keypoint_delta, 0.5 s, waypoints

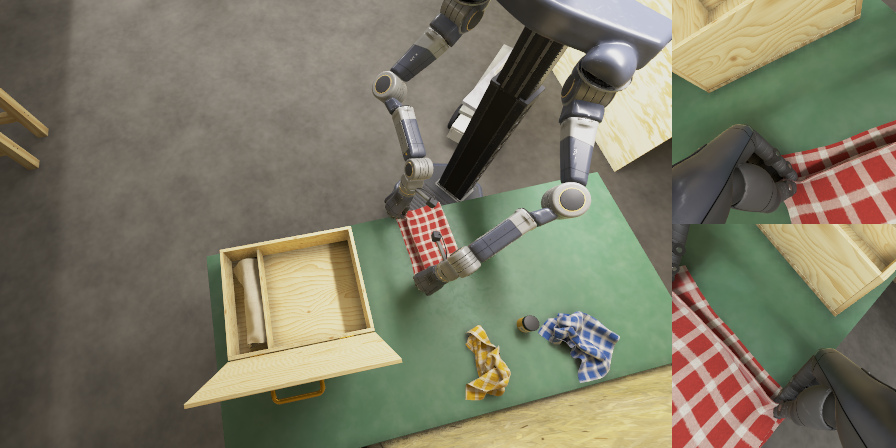R 237 1183 530, 35 93 8, -80 34 -49, 0, tips 12 42 125, 17 51 125, 3 49 126, -13 47 122, -28 49 109. L 298 1183 306, 27 93 23, 86 -34 38, 0, tips 15 -41 124, 22 -52 126, 4 -47 125, -12 -47 121, -28 -49 110. Base. Camera 2060, 0 92 39, 100 0 0

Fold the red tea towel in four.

R500501500499499499499499499t506528489i502485494m501493496 L501499498t503477490i498515494m501506497r500500500l500500500 B500500500
